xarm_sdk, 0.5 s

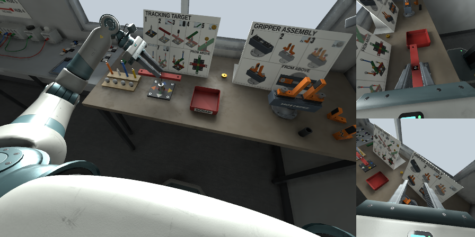R 682 -389 388, 58 40 -71, 57 -82 0, 54. L 638 236 124, 0 -70 -71, -100 0 0, 30. Base. Camera 123 16 561, 53 13 -84, 23 -97 0
right.set_servo_cartesian([682.3, -389.0, 388.0, -179.8, -44.9, 34.6])
right.set_gripper_position(359)
left.set_servo_cartesian([638.3, 236.1, 123.8, -179.7, -44.6, -90.4])
left.set_gripper_position(197)
base.move(0.0, 0.0, 0.0)

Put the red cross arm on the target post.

right.set_servo_cartesian([682.4, -389.1, 387.7, -179.8, -44.9, 34.6])
left.set_servo_cartesian([637.4, 235.6, 68.2, -180.1, -44.7, -90.2])
left.set_gripper_position(0)
base.move(-0.1, 0.0, 0.0)
